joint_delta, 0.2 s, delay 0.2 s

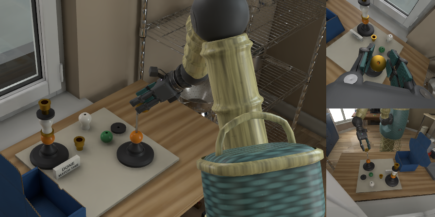R joints 155 10 -48 118 86 -48 57, 629 -602 255, 70 13 -71, 18 -98 -1, 41. Torso joints 506. Camera -18 499 1191, 36 -71 -60, -86 -50 7

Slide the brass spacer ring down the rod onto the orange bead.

R489503517488514512498490
